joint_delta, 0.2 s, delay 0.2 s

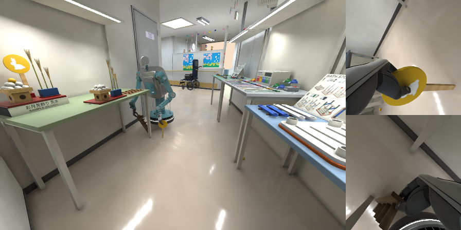R joints 29 18 -39 80 32 -69 102, 405 -84 302, -26 75 -60, 15 -59 -80, 7, tips 14 33 124, 21 54 125, 3 55 125. L joints 1 23 -20 90 -29 -66 72, 317 372 280, -32 24 -91, -78 -61 11, 3, tips 15 -36 124, 19 -54 126, 5 -54 125. Torso joints 20. Base. Camera 1408 1541 1036, -70 -62 -37, -66 75 -1

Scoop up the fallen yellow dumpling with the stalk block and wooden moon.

R500501502499507501495493t504531486i499481491m501492496 L483535450490377563519497t502477491i501518492m500508496
